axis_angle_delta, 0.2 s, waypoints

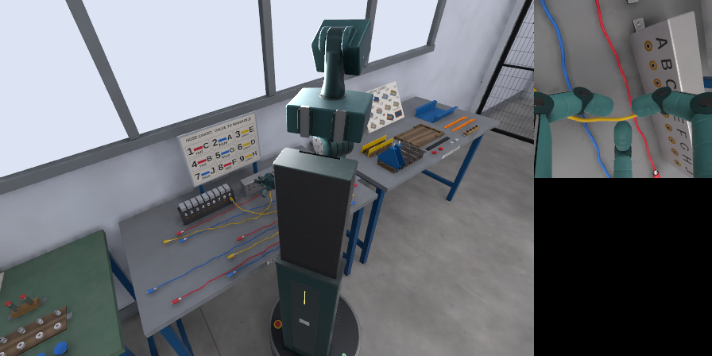R 288 399 96, 19 57 -80, 94 12 31, 22, tips 0 -19 136, 16 9 137, -17 10 136. Base. Camera -661 -160 1030, 69 39 -62, 43 -90 -8

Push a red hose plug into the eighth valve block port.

position: -5.3 -0.1 0.0; rotation: 0.36 0.07 0.93 4.3; gripper: 2.2; thumb: 0.0 -0.1 -0.1; index: 0.0 0.1 0.0; middle: 0.0 0.0 0.0
base: 0.0 0.0 0.0
